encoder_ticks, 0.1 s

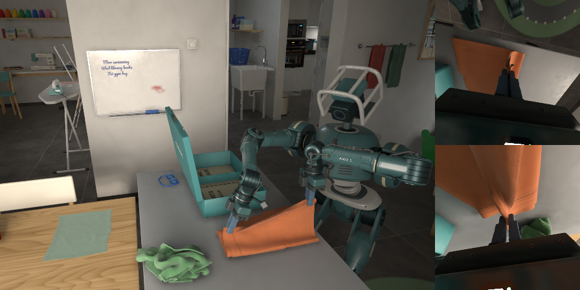R joints 103 10 -111 56 -89 75 -104, 649 -112 851, 31 -17 -94, 50 87 1, 7. L joints 113 25 -96 106 111 -89 50, 387 50 925, 0 0 -100, 50 87 0, 3. Torso joints 246. Base. Camera 1340 545 1550, -65 -67 -36, -72 69 0
3217,2160,780,2687,1039,2906,867,7,3337,2332,959,3257,3316,1040,2619,3,246,0,0,2048

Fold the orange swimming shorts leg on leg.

3217,2158,780,2685,1039,2907,867,8,3337,2334,960,3258,3316,1041,2618,1,246,-9,-16,2048
